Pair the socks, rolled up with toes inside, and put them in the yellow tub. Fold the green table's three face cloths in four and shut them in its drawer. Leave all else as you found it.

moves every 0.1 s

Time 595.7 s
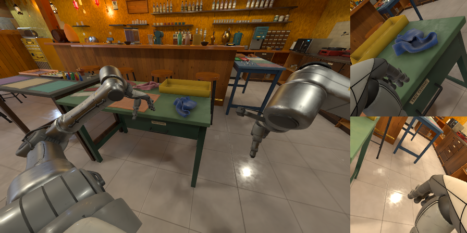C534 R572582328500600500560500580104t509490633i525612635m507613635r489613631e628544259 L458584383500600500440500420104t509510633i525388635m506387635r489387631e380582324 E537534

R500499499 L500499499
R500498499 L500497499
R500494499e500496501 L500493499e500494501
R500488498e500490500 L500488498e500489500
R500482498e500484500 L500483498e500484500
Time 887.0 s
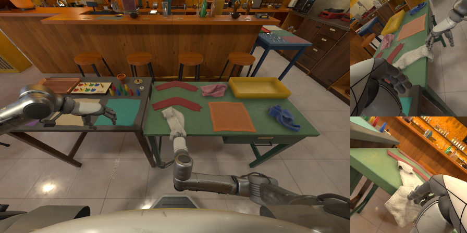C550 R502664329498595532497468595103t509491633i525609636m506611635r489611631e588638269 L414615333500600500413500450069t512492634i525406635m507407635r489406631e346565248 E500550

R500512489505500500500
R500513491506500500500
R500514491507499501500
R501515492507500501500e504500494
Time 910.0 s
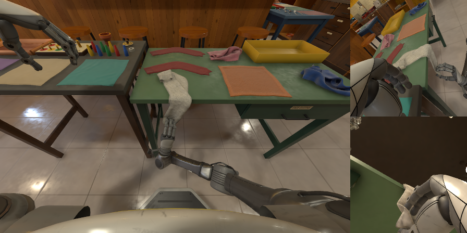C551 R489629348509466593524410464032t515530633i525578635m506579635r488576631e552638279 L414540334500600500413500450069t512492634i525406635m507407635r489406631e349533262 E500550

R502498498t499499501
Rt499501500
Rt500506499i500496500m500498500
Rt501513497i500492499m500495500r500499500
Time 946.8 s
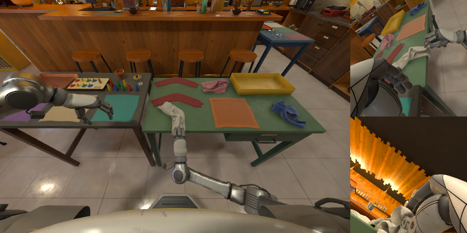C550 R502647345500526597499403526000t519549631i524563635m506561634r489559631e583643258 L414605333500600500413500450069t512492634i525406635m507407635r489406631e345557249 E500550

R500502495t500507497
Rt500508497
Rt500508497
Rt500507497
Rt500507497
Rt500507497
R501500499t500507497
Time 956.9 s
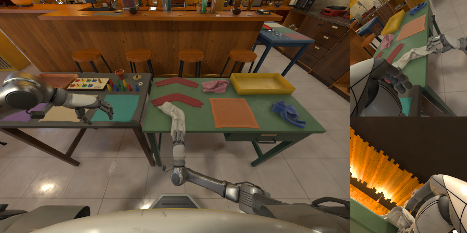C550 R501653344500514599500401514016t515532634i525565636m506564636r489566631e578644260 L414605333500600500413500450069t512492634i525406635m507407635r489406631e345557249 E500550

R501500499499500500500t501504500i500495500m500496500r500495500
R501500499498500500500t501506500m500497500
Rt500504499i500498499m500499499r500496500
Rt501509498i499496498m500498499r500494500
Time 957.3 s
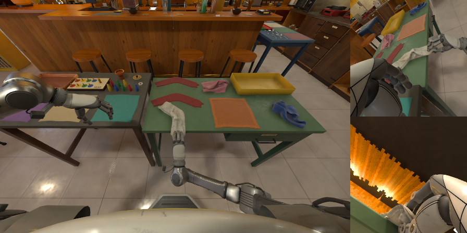C550 R501653344500516599500401516005t517539635i525560636m506560635r489560631e579644260 L414605333500600500413500450069t512492634i525406635m507407635r489406631e345557249 E500550

R500500499t500502500i500496500m500497500r500497500
Rt501503500m500496500r500496500
Rt501504500i500496500m500495500r500495500
Rt501506500i500494499m500495500
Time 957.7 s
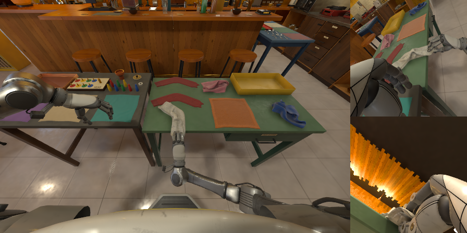C550 R501653343500516599500401516002t517540635i525558636m506558636r489555632e578644260 L414605333500600500413500450069t512492634i525406635m507407635r489406631e345557249 E500550

Rt501507500i500494499m500495500
Rt501504499
Rt502513496i498493498m500495498
Rt503520493i497489496m500493496
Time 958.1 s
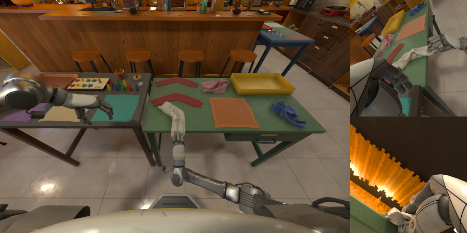C550 R501653343500516599500401516000t517539636i526555636m507555637r489552632e578644260 L414605333500600500413500450069t512492634i525406635m507407635r489406631e345557249 E500550

Rt503525491i496487495m500492496
Rt503525491
Rt503525491
Rt503525491
R501499499498500500500t503528489i497486494m498491495
R501497499496500500500t504529489
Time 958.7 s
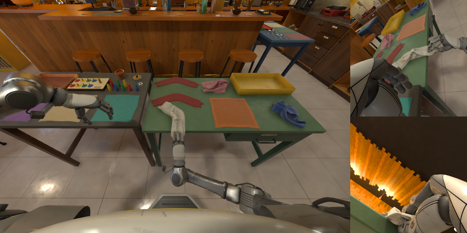C550 R501653343500518598500402518000t517540636i527555636m506556637r489552632e579644259 L414605333500600500413500450069t512492634i525406635m507407635r489406631e345557249 E500550

R501495500494500500500t504529489i496486494
R501493500491500500500t503528489
R502493500488500500500t503528489
R502491500485500500500t503528489
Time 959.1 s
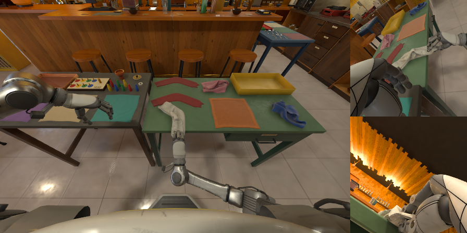C550 R501651344500532595500405532000t517541636i526555636m506555636r489552632e581644256 L414605333500600500413500450069t512492634i525406635m507407635r489406631e345557249 E500550

R501490501483500500500t503528490
R501490501483499500500t503528490
R501491501483499500500t503527489
R501492501483500500500t503527489
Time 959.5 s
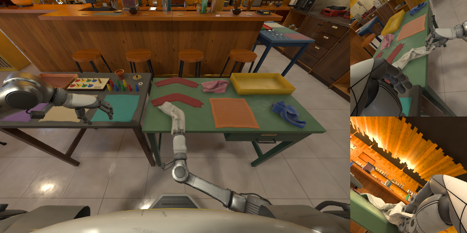C550 R501649344499555583499417555000t517541636i526556636m506555636r489552632e581645250 L414605334500600500413500450069t512492634i525406635m507407635r489406631e345557249 E500550

R501492502483500500500t503527489
R501492502483500500500t503527489e486503496
R501492503483501500500t503527489
R501493503483501500500t503527489
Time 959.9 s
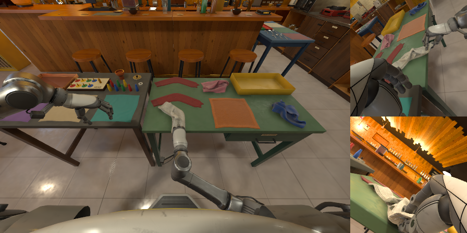C550 R501647345500574567500433574000t517541636i526556636m506555636r489552632e576646247 L414605334500600500413500450069t512492634i525406635m507407635r489406631e345557249 E500550

R500494504483500500500t503527489e484501510
R501494504483500500500t503527489e490498523
R501495504483500500500t503527489e494496532
R501496504482500500500t503527489e496494536
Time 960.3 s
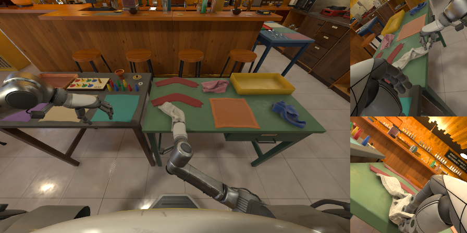C550 R502646346499588547499453588000t517541636i526556636m506555636r489552632e572646255 L414605334500600500413500450069t512492634i525406635m507407635r489406631e345557249 E500550

R500496504482500500500t503527489e495491537
R500496504483500499500t503527489e495489538
R501496505483500499500t503527489e493490535
R501497505482500500500t503527489e487492528
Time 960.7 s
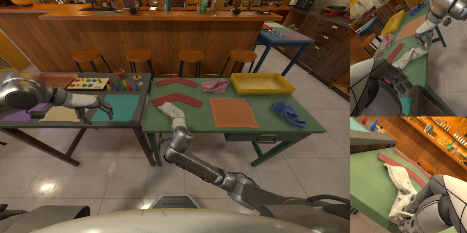C550 R502645348500597524499476597000t517541636i526556636m506555636r489552632e570642269 L414605333500600500413500450069t512492634i525406635m507407635r489406631e345557249 E500550

R501497505482501500500t503527489e482493523
R501497505482501500500t503527489e483491523
R501497505483500500500t503527489e490488528
R501498505483500500500t503527489e496485532
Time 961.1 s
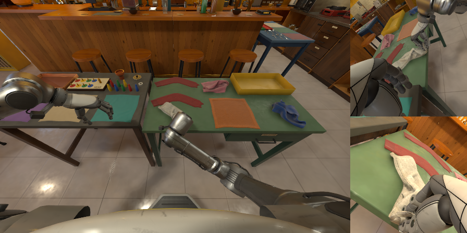C550 R501645349500600498499502600000t517541636i526556636m506555636r489552632e565639279 L414605333500600500413500450069t512492634i525406635m507407635r489406631e345557249 E500550

R501499506483500500500t503527489e498484532
R501499506482500500500t503527489e498482531
R501500506482500500500t503527489e499482529
R501501506483500500500t503527489e500481528
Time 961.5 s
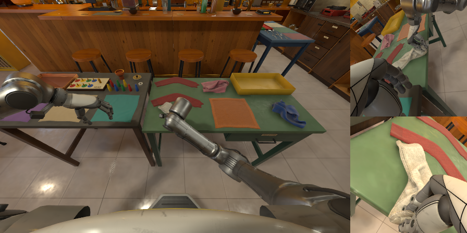C551 R501645350500596473499527596000t517541636i526556636m506555636r489552632e564632291 L414605333500600500413500450069t512492634i525406635m507407635r489406631e345557249 E500550

R501501506483500500500t503527489e500482526
R501501506483500500500t503527489e500481526
R501502505483500500500t503527489e500481524
R501502505483500500500t503527489e501479524
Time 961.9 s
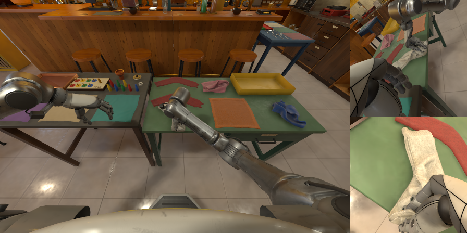C551 R501646352501587450499550587000t517541636i526556636m506555636r489552632e565624301 L414605333500600500413500450069t512492634i525406635m507407635r489406631e345557249 E500550

R501502505483500500500t503527489e501478524
R501502505483500500500t503527489e500478523
R501502504484500501500t503527489e499479520
R501502503486500501500t503527489e500480518
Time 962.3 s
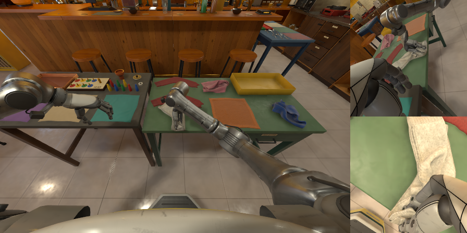C551 R501647353501572430499570572000t517541636i526556636m506555636r489552632e565616310 L414605333500600500413500450069t512492634i525406635m507407635r489406631e345557248 E500550

R501502502489500500500t503527489e500482516
R501501501492501500500t503527489e500486512
R501500501495501500500t503527489
Rt503527489
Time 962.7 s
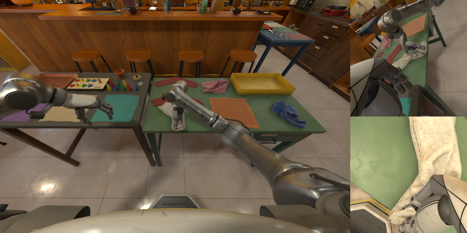C551 R501647354501564423500577564000t517541636i526556636m506555636r489552632e565610315 L414605333500600500413500450069t512492634i525406635m507407635r489406631e345557248 E500550

R501500499499500501500t503527489
Rt503527489
Rt503527489
Rt503527489
Rt503527489
Rt503527489
Rt503527489
Rt503527489
Rt503527489
Rt503526490i495486494
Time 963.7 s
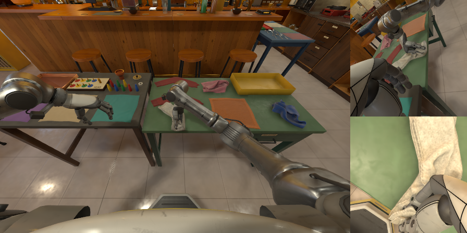C551 R501647353500564423499577564000t517541636i526556636m506555636r489552632e565610315 L414605333500600500413500450069t512492634i525406635m507407635r489406631e345557248 E500550

R501499498t502517494i497492497m501497498r500503500e503495504
Rt501508497i499497498m501500499r500505500e505492506
R501498497t500499499i500503499m501506500r500509500
R500497496500500500500t501503499i499500499m500502500r500504500e505494505
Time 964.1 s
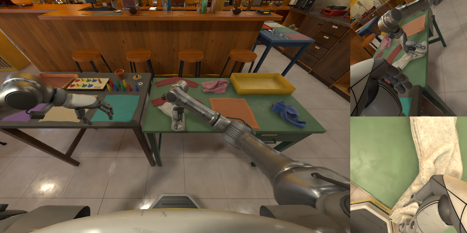C551 R501647353500564423499577564001t517541635i525559636m507558636r489558631e567609316 L414605333500600500413500450069t512492634i525406635m507407635r489406631e345557248 E500550

Rt500499499i499503499m500504500r500505500e506492506
R501497498501500500500t500500499r500502500
R501496498t499496499i500505499m500507499r500505500e504492505
R501496498t500498499i500502499m500504499r500502500e505491506
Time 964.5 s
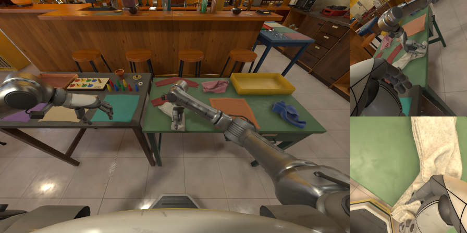C551 R501646352501564423499577564007t517539634i525563635m507563635r489563631e570606317 L414605333500600500413500450069t512492634i525406635m507407635r489406631e345557248 E500550

R501495500501500500500t499495500i500504500m500507499r500504500e504489507
R501496504502500500500r500503500e504488507
R501495510504500500500t499494501i500506501m500509501r500506500e504483510
R501495515505500500500m500506501r500505500e504479513
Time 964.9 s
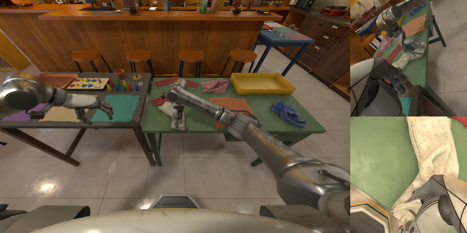C551 R501645355501567426500574567019t516534634i525568635m507571635r489568631e572601320 L414605333500600500413500450069t512492634i525406635m507407635r489406631e345557248 E500550

R501493518506500500500m500503501e504477513
R501492517507500500500m500498500e503479511
R501491516508500501500t500499500e502485508
R501491513509500501500t500498500i500501500m500499500r500501500
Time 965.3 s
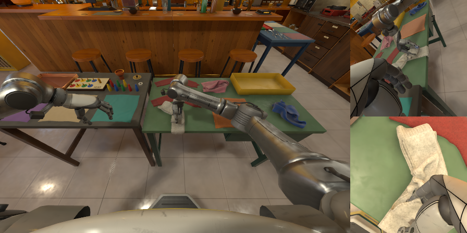C551 R501642363501574433499567574021t516532634i525569636m507570635r489570631e574593325 L414605333500600500413500450069t512492634i525406635m507407635r489406631e345557248 E500550

R501489507510500500500
R501488501512501500500t500498500i500502500m500502501r500502500
R500486497514500501500t500498500i500502500m500502500r500502500
R501486496515500501500i500502500m500502500r500502500
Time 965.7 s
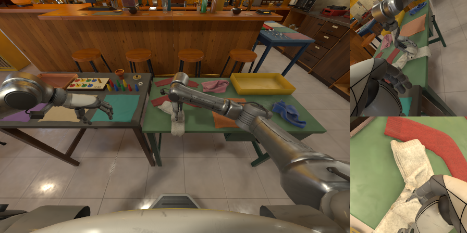C551 R501638364500585448499552585026t515530634i525572636m507572635r489572631e578592324 L414605333500600500413500450069t512492634i525406635m507407635r489406631e345557248 E500550

R501487497516500500500t500498500i500502500m500502500r500502500
R501490497516500500500
R501493496516500500500t500497500i500503500m500502500r500503500
R501495494515500500500t500498500i500502500r500502500
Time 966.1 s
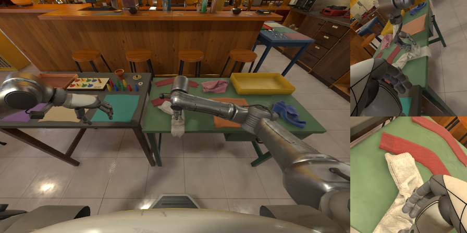C551 R501634364500595469499531595031t515527634i525574636m507574635r489575631e583593322 L414605333500600500413500450069t512492634i525406635m507407635r489406631e345557248 E500550

R501496492515500500500t500497500i500503500m500503500r500503500
R501496491516500500500t500499500i500501500m500501500r500501500
R501497489516500500500t500497500i500503500m500503500r500503500
R501498488515500500500t500498500i500501500m500501500r500501500
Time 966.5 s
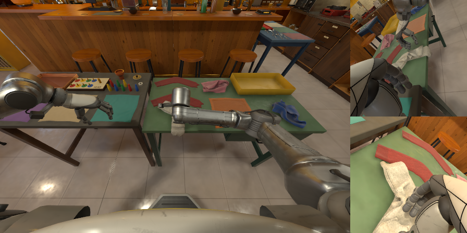C551 R501633362500600491499509600036t514525634i525577636m507577635r489578632e587596320 L414605333500600500413500450069t512492634i525406635m507407635r489406631e345557248 E500550

R501498487515500500500t499496500i500503500m500504500r500503500e506506494
R501499487515500500500t500499500i500501500m500501500r500501500
R501499488513500500500t500497500i500503500m500503500r500503500
R501499489510500500500t500499500i500501500m500501500r500501500
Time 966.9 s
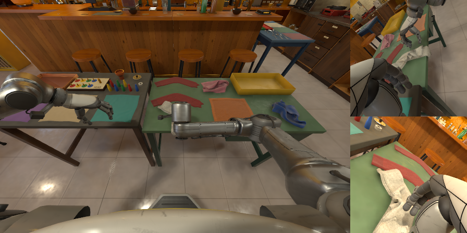C551 R501633358500599511499489599041t514522634i525580636m507580635r489580632e589599317 L414605333500600500413500450069t512492634i525406635m507407635r489406631e345557249 E500550

R501499491508500500500t500498500i500502500m500502500r500502500
R500500494505500501500
hold
R501499498501500500500t500499500
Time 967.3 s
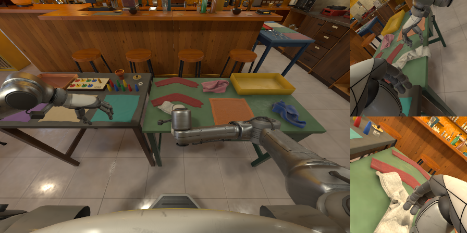C551 R501633356500599517500483599044t514521634i525581636m507581635r489581632e589601316 L414605333500600500413500450069t512492634i525406635m507407635r489406631e345557249 E500550

R501499499
hold
hold
R501499497502500500500
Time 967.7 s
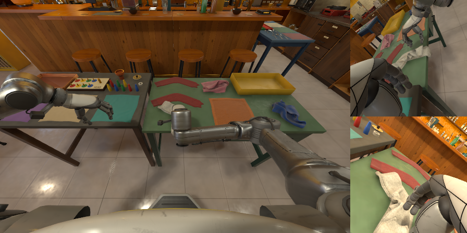C551 R501633356500598518499482598044t514521634i525581636m507581635r489581632e589601316 L414605333500600500413500450069t512492634i525406635m507407635r489406631e345557249 E500550

R502499493505500500500t500499500i500501500m500501500r500501500
R502500489508500500500t500497500i500503500m500503500r500503500
R502501487510500500500t500499500i500501500m500501500r500501500
R502502485513500500500t499497500i500503500m500503500r500504500e501507495
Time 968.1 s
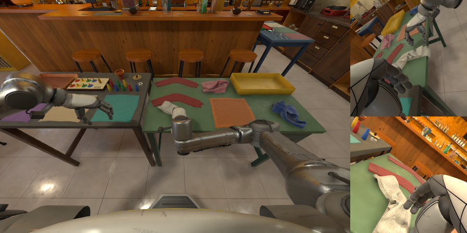C551 R501633352500595530499470595048t513519634i525583636m507583636r489583632e590604314 L414605333500600500413500450069t512492634i525406635m507407635r489406631e345557249 E500550

R502503483515500500500t500499500i500501500m500501500r500501500
R503504483516500500500t499496500i500504500m500504500r500504500
R502505483516500500500t500499500i500501500m500501500r500500499
R502506484516500500500t499496500i500504500m500503500r500503500
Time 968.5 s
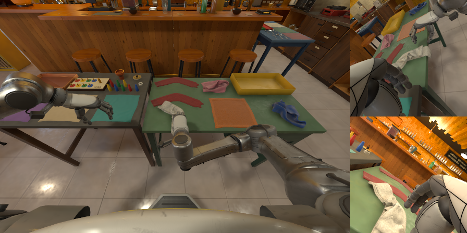C551 R502634347500586551500449586053t513516634i525586636m507586636r489586631e590608311 L414605333500600500413500450069t512492634i525406635m507407635r489406631e345557249 E500550

R502506485516500500500t500499500i500501500m500501500r500501500e499515488
R502506487515500500500t499496500i500504500m500504500r500504500e500520482
R503507488515500500500t500499500i500501500m500501500r500501500e501523478
R503509489516500500500t499496500i500504500m500504500r500504500e502523476
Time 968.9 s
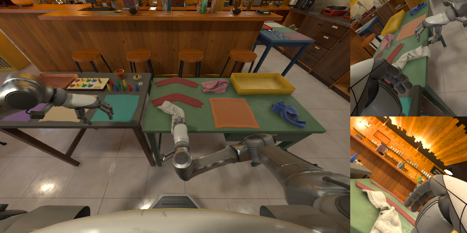C551 R503636342500573569499431573059t512513634i525589636m507589636r489589631e589616304 L414605333500600500413500450069t512492634i525406635m507407635r489406631e345557249 E500550

R503510490517500501500t500499500i500501500m500501500r500501500e502521476
R503512490516500501500t499496500i500504500m500504500r500504500e502520475
R503515490516500500500t500498500i500501500m500502500r500502500e501520475
R503517491516500500500t499495500i500504500m500505500r500505500e500519475
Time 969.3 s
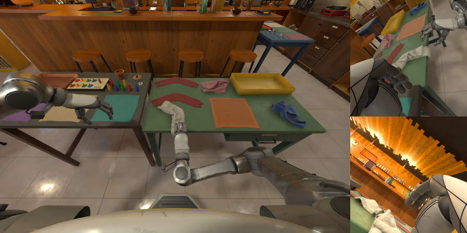C550 R504641339500554584500416554066t512510634i525592636m507592636r489593631e590624293 L414605333500600500413500450069t512492634i525406635m507407635r489406631e345557249 E500550

R503518492517500500500t500498500i500502500m500502500r500502500e499517476
R504519493516500500500t499495500i500505500m500505500r500505500e497516476
R503521494516500500500t500497500i500503500m500502500r500503500e495516477
R502520496516500501500t499494500i500506500m500505500r500505500e491515480
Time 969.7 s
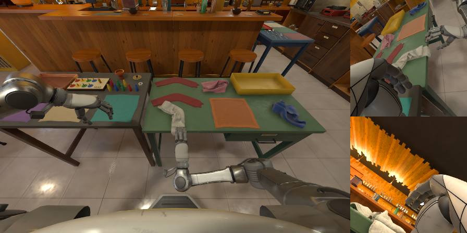C550 R504649337500533594500406533075t511505634i525597636m507597636r488597631e589631283 L414605333500600500413500450069t512492634i525406635m507407635r489406631e345557249 E500550

R502520498516500500500t500497500i500503500e488513483
R501522502516499500500t499494500i500506500m500506500r500506500e484510489
R501522505516499500500t499493499i500507500m500508500r500508500e480510492
R501517508513500500500t499493500i500507500e480509493
